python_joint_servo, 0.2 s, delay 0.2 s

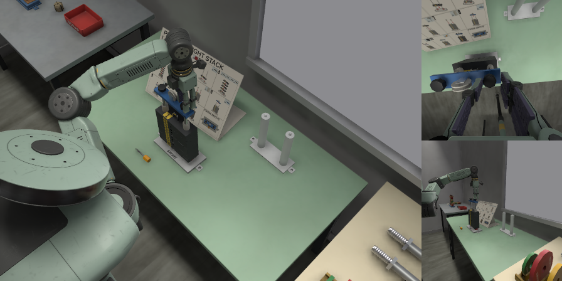R joints -78 115 66 98 60 108 -24, 629 166 356, 0 0 -100, -11 -99 0, 37. Torso joints 613. Base. Camera 83 -547 1418, 39 42 -82, 72 -69 -1
arm.servo_j([-1.370, 2.002, 1.152, 1.715, 1.055, 1.882, -0.411])
arm.gripper.move(0.037)
torso.move(0.613)
base.move(0.000, 0.000, 0.000)

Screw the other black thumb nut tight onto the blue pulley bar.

arm.servo_j([-1.374, 2.010, 1.155, 1.713, 1.049, 1.874, -1.340])
torso.move(0.612)
